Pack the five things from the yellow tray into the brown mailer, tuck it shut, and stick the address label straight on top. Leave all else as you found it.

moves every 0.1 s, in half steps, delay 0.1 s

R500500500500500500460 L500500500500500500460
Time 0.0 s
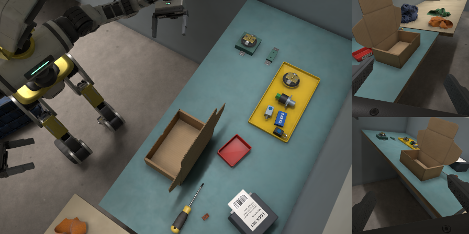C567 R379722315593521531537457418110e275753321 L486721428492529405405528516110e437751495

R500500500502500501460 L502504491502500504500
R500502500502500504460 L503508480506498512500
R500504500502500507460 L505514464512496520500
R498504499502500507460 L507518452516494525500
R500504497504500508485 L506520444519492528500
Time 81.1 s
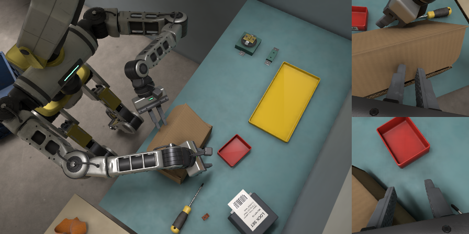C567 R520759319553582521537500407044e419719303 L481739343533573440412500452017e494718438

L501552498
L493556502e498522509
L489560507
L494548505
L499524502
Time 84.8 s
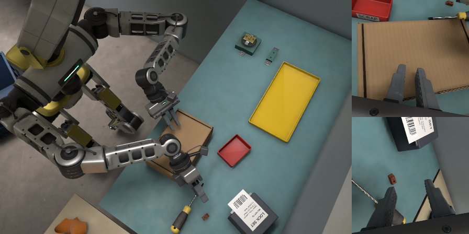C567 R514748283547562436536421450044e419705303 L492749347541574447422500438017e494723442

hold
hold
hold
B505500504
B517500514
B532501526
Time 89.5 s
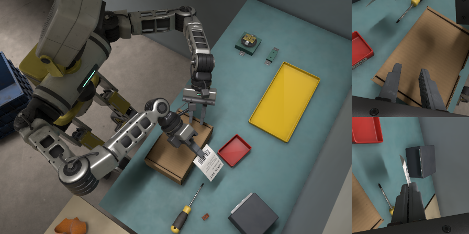C567 R512732316563561452548421462000e430690288 L510742347486574435402500521029e502723450

R430506574500488500500 L497496500498536499500
R443506560502490501500e503484512 L497496500498528499500
R460504542502492501500 L497498500500520500500
R478504521
R492502507 L501500498500504500500
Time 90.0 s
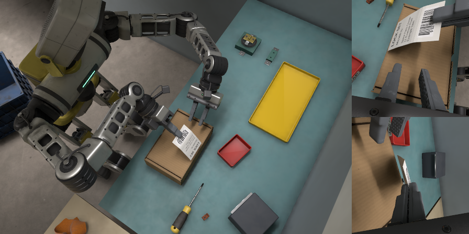C567 R496733333567561459552421468000e430686290 L510741347468574441412500548029e503724443

hold
L500500500
hold
hold
R499500502
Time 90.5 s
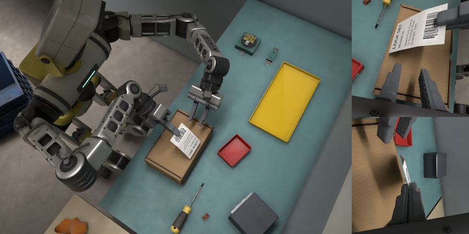C567 R495733333567562459552421468000e430686290 L510741347467574442413500549029e503724443

L499500502
hold
R499500502
hold
hold
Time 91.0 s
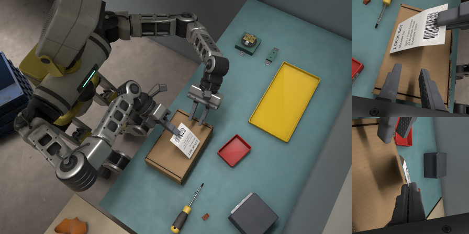C567 R494733334567562459553421468000e430686290 L509741347467574441413500549029e503724443

R494508501
R488518503
R488522503
R492524504
R485534509
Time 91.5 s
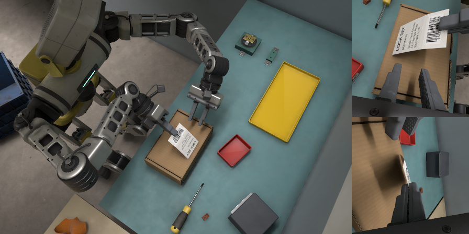C567 R493736334567562459552421468000e431688290 L509741347467574441413500549029e503724443

R476544514 L498502496
R475546516 L488508483
R479544511 L477518464
R484540508 L465530445
R491532505 L457538434
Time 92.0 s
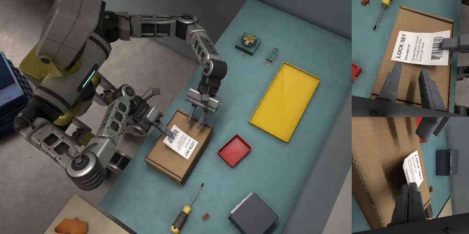C567 R487747337567561459552421468000e435693292 L507743343467574442413500549029e504725441

R496518502 L459542438
L470542451500498500500
L482536471
L493528489
L498516499
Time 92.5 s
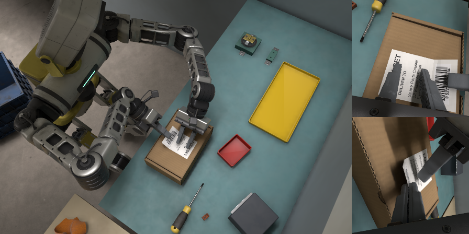C567 R486751338567561459552421468000e436695293 L498753329467574442413500549029e503729431

hold
hold
hold
R499496502500500500513
hold
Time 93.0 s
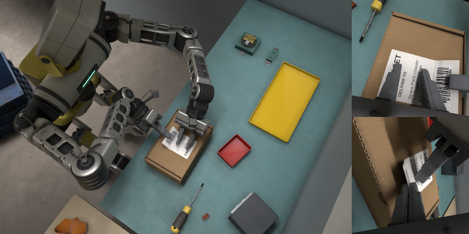C567 R486752338567562459553421468000e436695293 L498754329467574441413500549029e503730431

hold
hold
R491492505
R480480512
R460470519e500474513 L497504500
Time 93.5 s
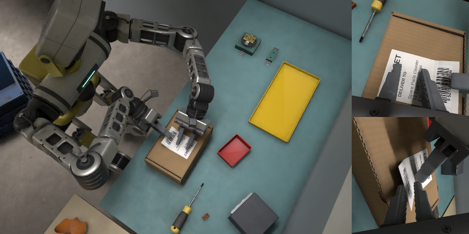C567 R485751338567562459553421468013e436695293 L498754329467574441413500549029e503730431

R439462523e493442525 L495490504
R434462520e484422533 L479484511
R442468516e481428531 L456484527
R460480509e486454522 L455504528
R482492504e494480511 L475522516
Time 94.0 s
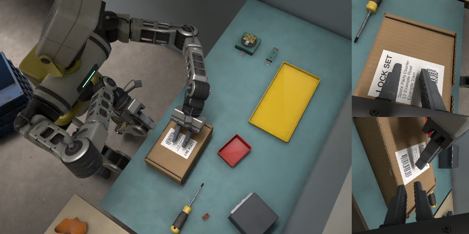C567 R471742344567562459553421468013e434680299 L493752332467574441413500549029e503729434

R497500500500500500500 L494526505
L499514502
R500500500 L500500500
L500484500
L507462508
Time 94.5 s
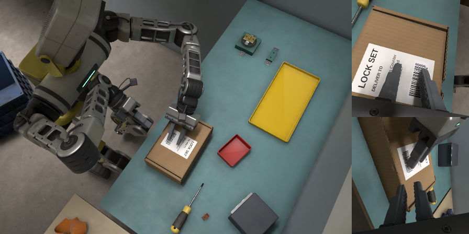C567 R469741344567562459552421468013e433678300 L490755334467574441413500549029e503731437

L518444519
L521452522
L511478511
L503496502
hold
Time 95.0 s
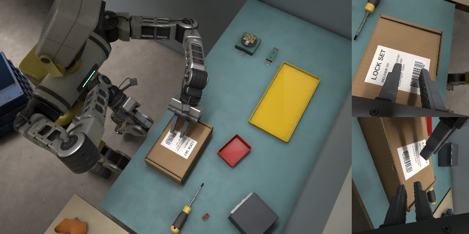C567 R469741344567561459552421468013e433678300 L493745338467574441413500549029e503726438

hold
R503488500500500500540 L502488520500500500532
R506472499500500500540 L505476542e500480536
R507458498500500500540 L508462565e497478556
R508450493500500500511 L510454576
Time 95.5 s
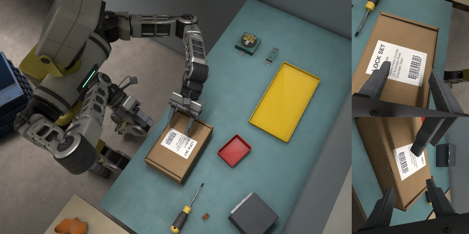C567 R469737344567562459553421468053e431676300 L494741344467574441413500549061e503724442

R509446492 L510450581
R509450495 L509452580
R508460496 L507462563
R505472496 L506474545
R502486497 L503486522
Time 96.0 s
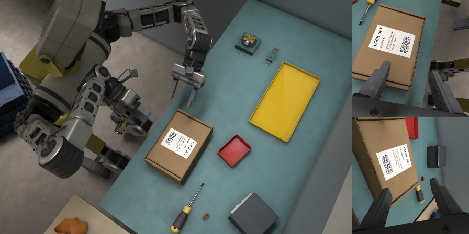C567 R472724343567562459553421468060e425672296 L496730363468574441413500549061e501720458

hold
hold
hold
hold
hold
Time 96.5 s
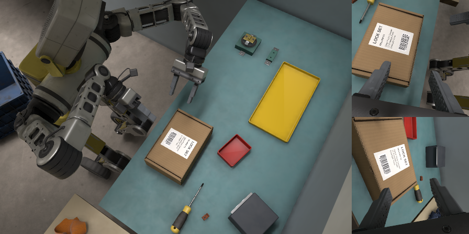C567 R472723342567561459552421468060e424672296 L496728365467574441413500549061e500719460

hold
hold
hold
hold
hold
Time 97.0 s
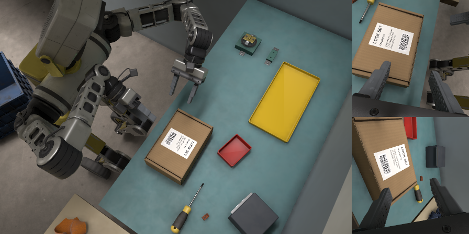C567 R472723342568561459552421468060e424672296 L496728365467574441413500549061e500719460

done
